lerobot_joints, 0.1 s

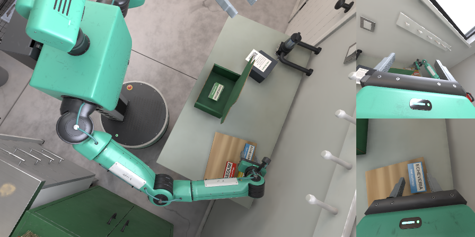R joints 60 26 -48 55 -94 79 -67, 773 -198 49, 9 59 -80, 99 -14 0, 61. L joints 69 54 -24 132 69 -68 -124, 529 195 525, 79 -58 -19, -49 -78 39, 110. Torso joints 674. Base. Camera 433 -272 1046, -4 18 -98, 98 21 0
{"right_j1.pos": 59.9, "right_j2.pos": 26.2, "right_j3.pos": -48.1, "right_j4.pos": 54.8, "right_j5.pos": -94.0, "right_j6.pos": 78.8, "right_j7.pos": -67.0, "right_grip.pos": 55, "left_j1.pos": 68.6, "left_j2.pos": 54.4, "left_j3.pos": -23.6, "left_j4.pos": 131.6, "left_j5.pos": 68.9, "left_j6.pos": -67.6, "left_j7.pos": -123.7, "left_grip.pos": 100, "t1.pos": 673.7, "forward.pos": 0.0, "left.pos": 0.0, "turn_left.pos": 0.0}

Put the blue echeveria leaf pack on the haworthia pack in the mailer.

{"right_j1.pos": 59.8, "right_j2.pos": 25.9, "right_j3.pos": -48.2, "right_j4.pos": 54.3, "right_j5.pos": -94.2, "right_j6.pos": 78.6, "right_j7.pos": -67.2, "right_grip.pos": 55, "left_j1.pos": 68.6, "left_j2.pos": 54.4, "left_j3.pos": -23.6, "left_j4.pos": 131.6, "left_j5.pos": 68.9, "left_j6.pos": -67.6, "left_j7.pos": -123.7, "left_grip.pos": 100, "t1.pos": 673.7, "forward.pos": 0.2, "left.pos": 0.1, "turn_left.pos": 0.0}
